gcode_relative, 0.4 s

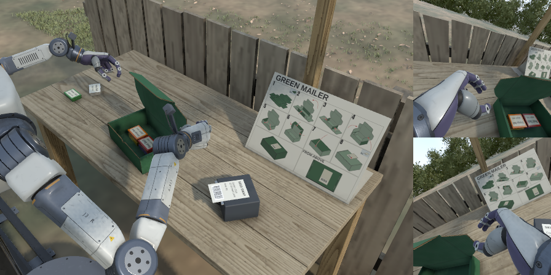R 573 -158 195, 31 80 -51, 93 -36 0, 32, tips 15 23 125, 23 70 125, 6 70 125, -10 40 66, -21 38 59. L 522 302 191, 15 -77 -61, -98 -18 -1, 33, tips 15 -23 125, 24 -70 125, 7 -71 125, -10 -40 66, -21 -39 59. Base. Camera 28 -958 956, 46 61 -64, 80 -61 -1

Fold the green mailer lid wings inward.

T2 G91 G1 X48.3 Y-25.9 Z3.3 A-6.5 B-0.7 C7.8 S32.6
